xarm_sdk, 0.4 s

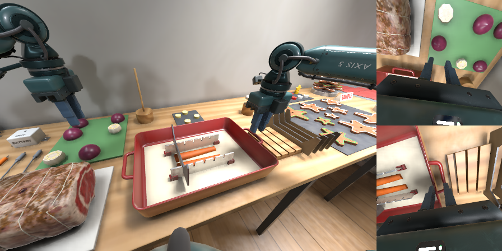R 445 -254 96, 1 1 -100, 25 -97 -1, 22. L 447 301 152, 0 0 -100, 97 24 0, 29. Base. Head -3 34. Camera 118 -5 338, 82 -5 -56, -5 -100 0
right.set_servo_cartesian([445.5, -254.3, 95.8, -179.3, -0.5, 14.5])
right.set_gripper_position(170)
left.set_servo_cartesian([447.4, 301.2, 151.5, -179.9, 0.1, 104.0])
left.set_gripper_position(223)
base.move(0.0, 0.0, 0.0)
head.move(-3.1, 34.4)

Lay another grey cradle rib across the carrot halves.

right.set_servo_cartesian([467.0, -355.2, 96.1, -179.6, -0.5, 14.5])
left.set_servo_cartesian([447.5, 301.2, 151.5, -179.9, 0.1, 104.0])
base.move(-0.2, 0.1, 0.0)
